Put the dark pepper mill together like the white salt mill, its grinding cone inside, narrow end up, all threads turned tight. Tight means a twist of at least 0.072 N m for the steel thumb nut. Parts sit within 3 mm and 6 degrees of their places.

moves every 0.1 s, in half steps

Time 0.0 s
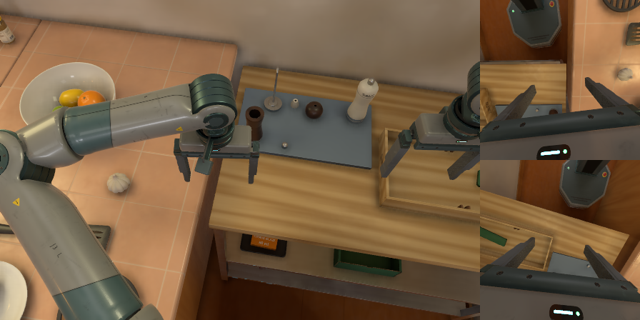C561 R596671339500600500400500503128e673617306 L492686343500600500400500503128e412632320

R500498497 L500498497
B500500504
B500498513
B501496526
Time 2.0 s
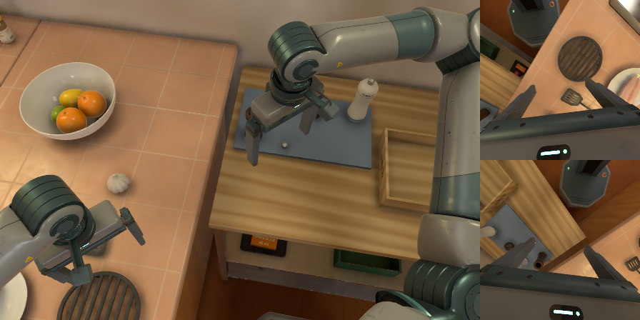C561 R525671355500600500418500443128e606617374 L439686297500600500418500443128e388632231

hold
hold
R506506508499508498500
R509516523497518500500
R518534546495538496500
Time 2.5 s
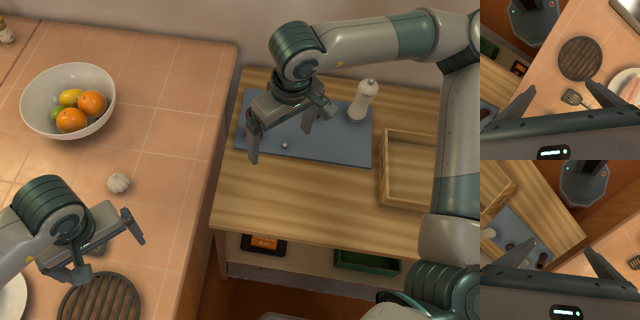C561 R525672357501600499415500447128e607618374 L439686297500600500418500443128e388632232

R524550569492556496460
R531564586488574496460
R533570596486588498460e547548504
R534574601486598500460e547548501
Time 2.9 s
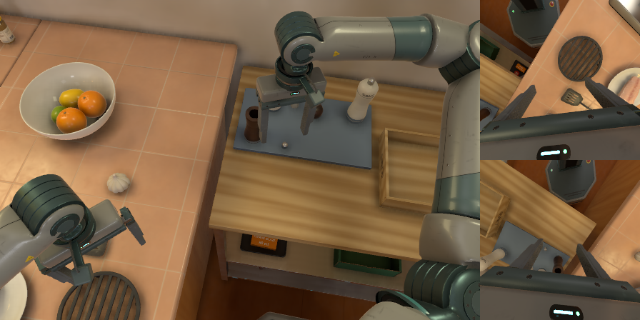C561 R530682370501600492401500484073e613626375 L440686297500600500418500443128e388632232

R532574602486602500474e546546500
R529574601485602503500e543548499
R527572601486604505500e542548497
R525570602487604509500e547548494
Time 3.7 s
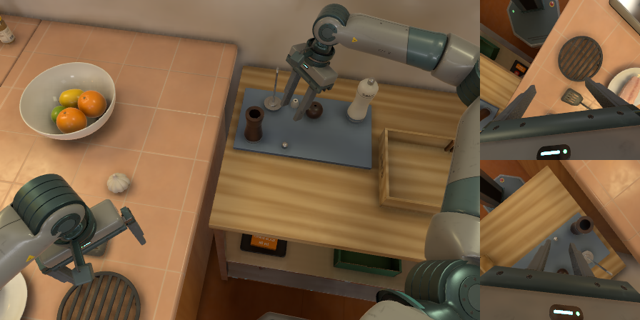C561 R539708406476596486452501588047e630641373 L440686298500600500418500443128e388632232

R526570614497604517500
R527572615500602517500
R527572615503598518500
R526570607506586515500e509528499
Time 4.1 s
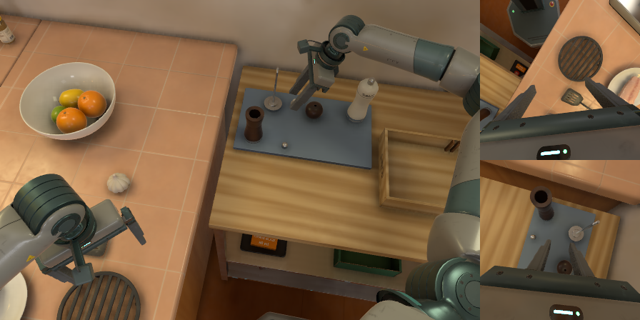C561 R543719423465594500503501600047e635648372 L440686298500600500418500443128e388632232

R524564593506572513500e502518499
R516550565506550508500e493516505
R509536538506530505500e492516506
R501518516504514502500
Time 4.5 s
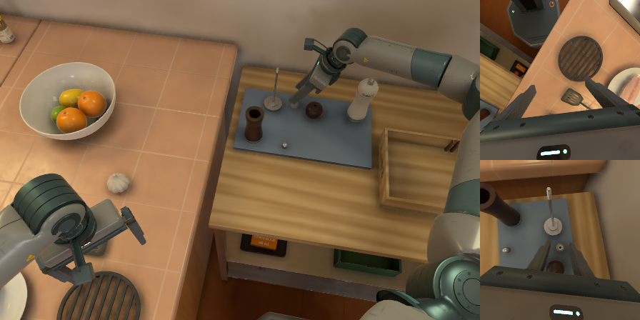C561 R547731439462591518544501590047e636651372 L440686298500600500418500443128e388632232

R501510504503506500500
R497502500
hold
R498498497
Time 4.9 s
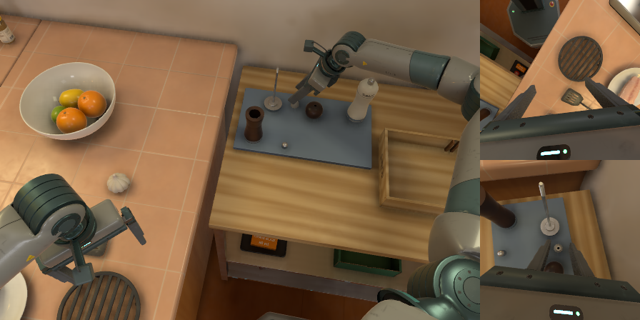C561 R548732440463591520546500589047e635652372 L440686298500600500418500443128e388632232

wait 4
R499494496
R498494494
hold
hold
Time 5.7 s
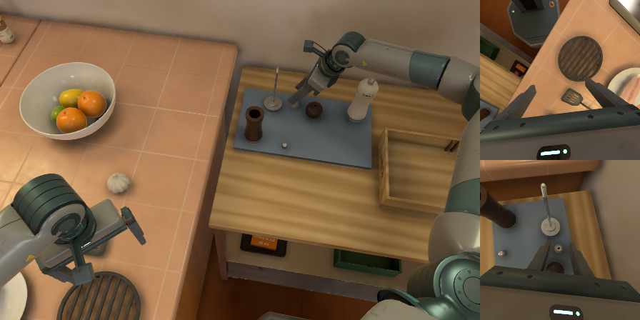C561 R547732440463591520546500589047e636652372 L440686298500600500418500443128e388632232

hold
R500506497
R501518494
R501534494
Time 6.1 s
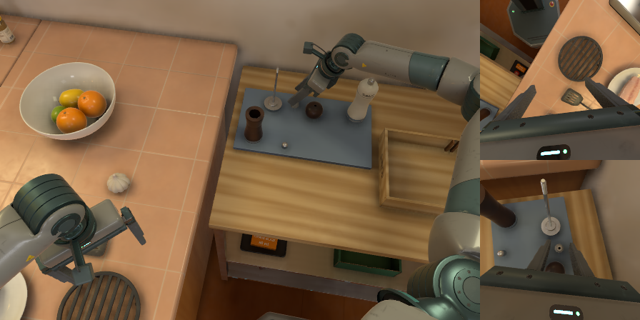C561 R547734439463591520546500589047e636652372 L440686298500600500418500443128e388632232

R501542494
R500538497
R500528497
R500516497
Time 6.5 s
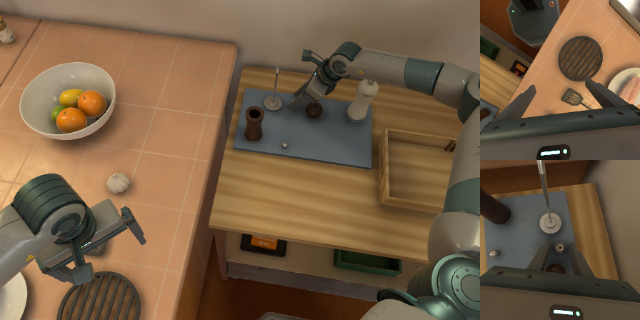C561 R547741439463591519546500589047e635655372 L440686298500600500418500443128e388632232

R500508497
R500502497
hold
hold
hold
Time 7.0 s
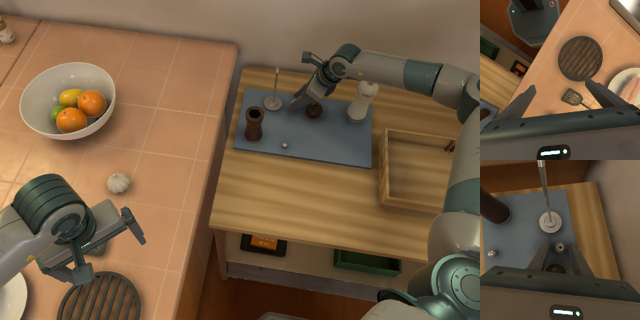C561 R548742439463591520546500589047e635655372 L440686298500600500418500443128e388632232

R500496497500500500460
R500496497500500500460
R500496497500500500467
hold
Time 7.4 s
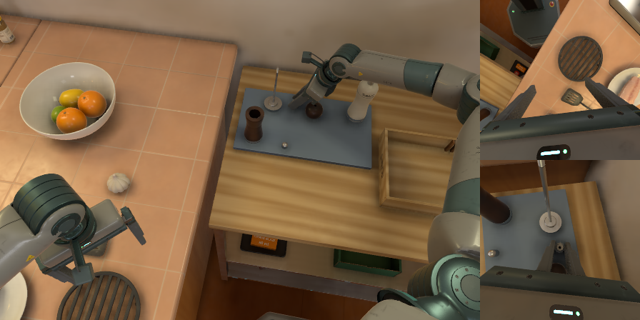C561 R548742439463591519546500589025e635655372 L440686298500600500418500443128e388632232

R499490498
R499478498
R499452496
R499420496
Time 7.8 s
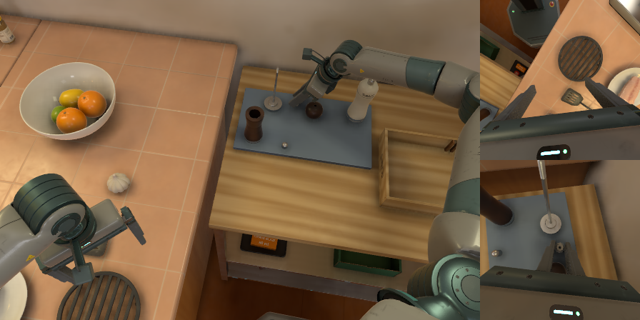C561 R548737439463591520546500589025e635654372 L440686298500600500418500443128e388632232

R500392497498502501500
R499372498498508501500e505456497
R499364498500516500500e502446496
R494358499500522500500
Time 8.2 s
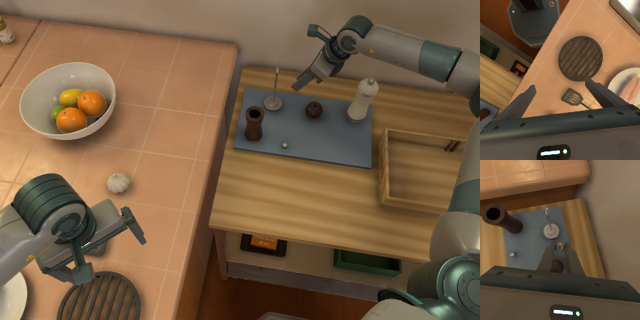C561 R547716439463590521551500586025e638647371 L440686298500600500418500443128e388632232

R480364499500526500500
R457372498500526500500
R434400497499526498500
R414438496499522498500
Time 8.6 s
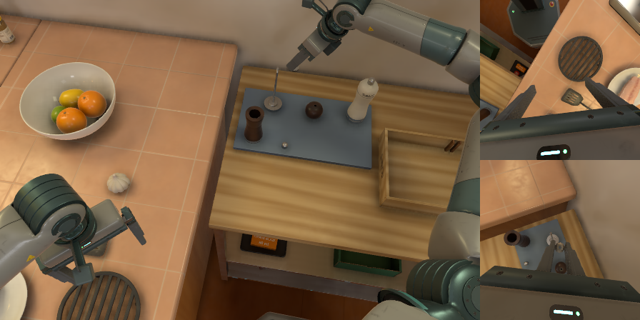C561 R540696439467591526564501577025e633639372 L440686297500600500418500443128e388632232

R419476496502518499500
R441502495
R468512496
R488512496
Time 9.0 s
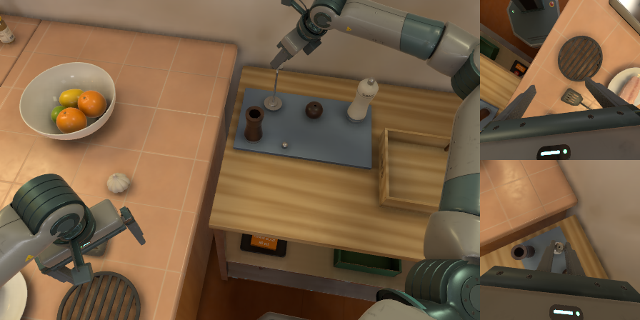C561 R530696439469591529568500573025e624636375 L440686298500600500418500443128e388632232

hold
hold
hold
hold
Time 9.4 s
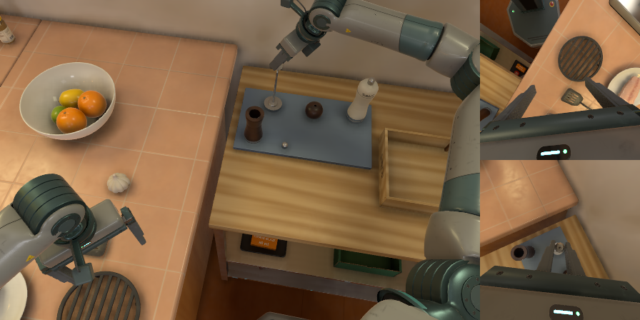C561 R530697439469590529568500573025e624637375 L440686298500600500418500443128e388632232

R499500496
R499502496
R500506497
R499510498
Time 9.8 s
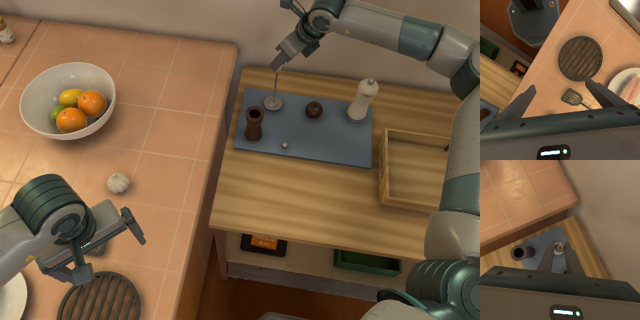C561 R530698439469591529568500573025e624637375 L440686297500600500418500443128e388632232

R499512498
R500510497
R500506497
Re494496502
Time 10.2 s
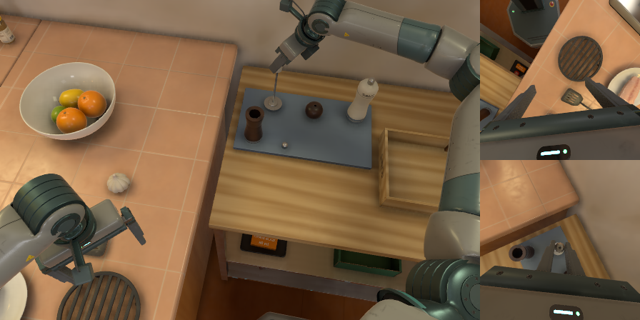C561 R530700439469590529568500573025e624638375 L440686298500600500418500443128e388632232

hold
hold
hold
R500508497
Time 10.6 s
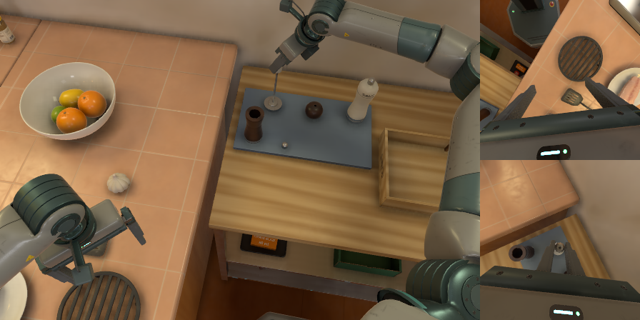C561 R530700439469590529568500573025e624637375 L440686298500600500418500443128e388632232

R500522497
R500548497500502500500
R500570497
R500588497
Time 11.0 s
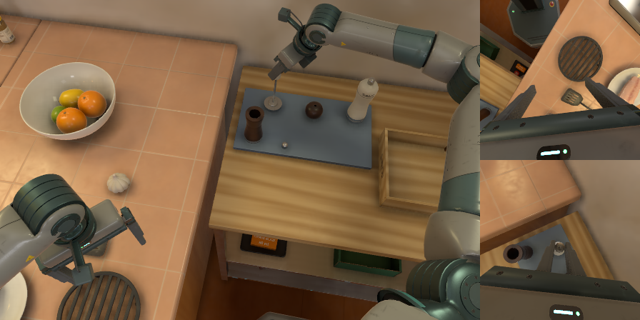C561 R530709439469591529569500573025e624640376 L440686297500600500418500443128e388632232

R500596497
R500600497e490540507
R500598497e486536508
R499590496
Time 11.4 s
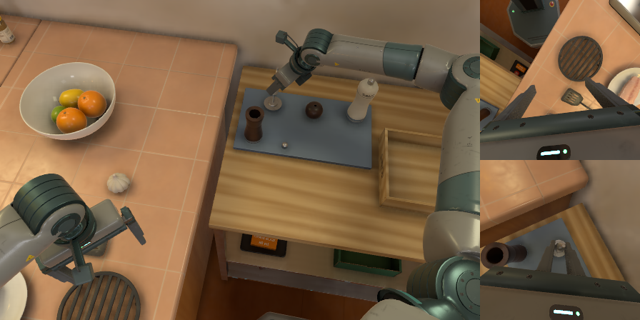C561 R530726439469591529569500573025e623646377 L440686298500600500418500443128e388632232

R501578494
R500556497
R500536497
R500518497
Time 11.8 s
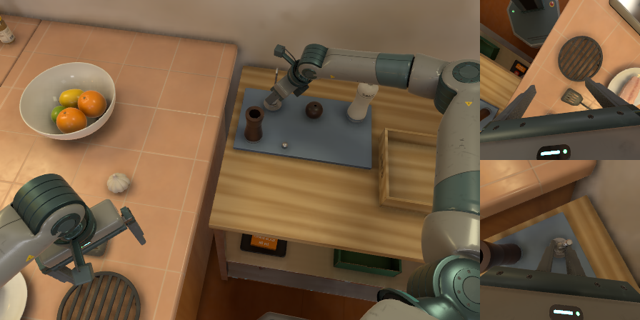C561 R530736439469591529569500573025e621651377 L440686298500600500418500443128e388632232

R500508497
hold
hold
hold
R500498497500500500519
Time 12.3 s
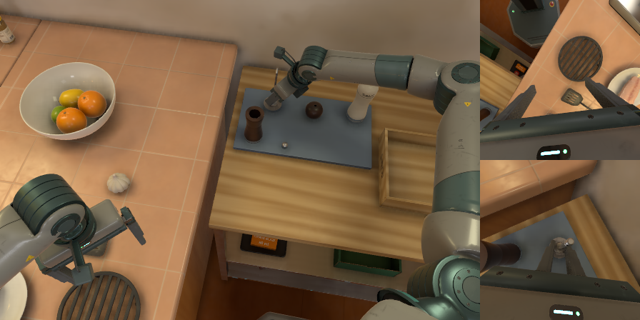C561 R530737439469591529569500573025e621652377 L440686297500600500418500443128e388632232

hold
hold
hold
R500496497
R500486497
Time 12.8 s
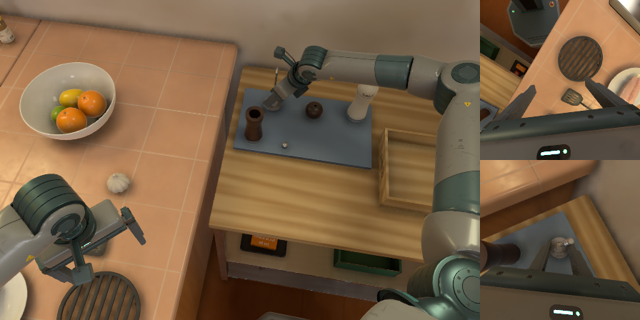C561 R530737439469591529569500573044e621652377 L440686298500600500418500443128e388632232

R500468497
R500440497
R500412497
R499388498500502500500e502454496
